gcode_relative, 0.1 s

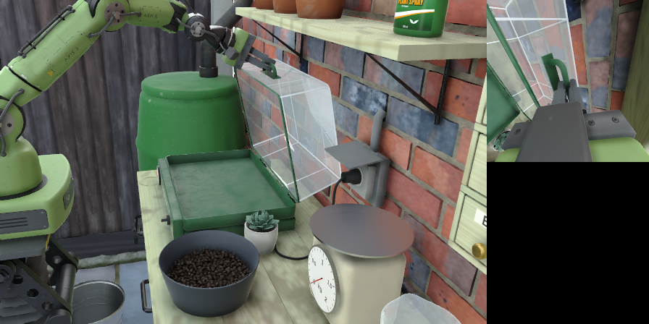R 675 178 408, 89 -1 -45, 45 -1 89, 10. Camera 285 -980 619, 25 89 -38, 96 -26 1

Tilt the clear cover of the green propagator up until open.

G91 G1 X9.1 Y0.2 Z-0.1 A0.0 B-0.4 C0.0 S0.5
